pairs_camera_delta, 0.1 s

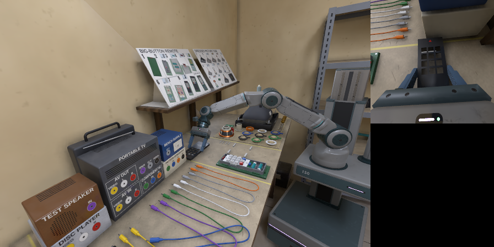R 60 140 969, -32 92 -24, -81 -13 58, 75. Base. Camera 479, -9 -94 -33

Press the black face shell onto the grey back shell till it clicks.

position x=+0 y=-4 z=-1 grip=-12 | base forward=+0 left=+0 turn_left=+0.0
